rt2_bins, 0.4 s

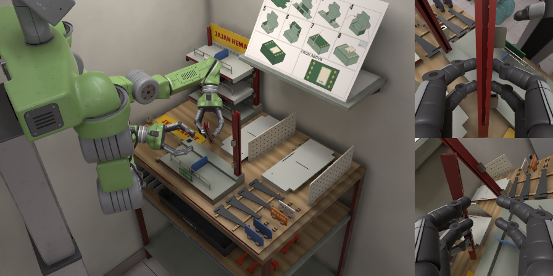R 412 79 1049, 83 -52 -21, -52 -56 -65, 34, tips 18 -25 147, 18 25 147, -18 25 147, -18 -25 147. L 515 126 1000, -43 -63 -65, -83 56 1, 14, tips 19 15 145, 18 -15 145, -18 -14 145, -18 15 145. Base. Camera -83 -1019 2062, 35 68 -64, 86 -50 -6

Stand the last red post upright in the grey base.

0 150 134 146 106 101 127 186 128 128 128 128 128 128 128 128 128 128 128 128 128 129 128 128 128 128 255 128 128 128 128 128 128 128 128 128 128 128 128 128 128 128
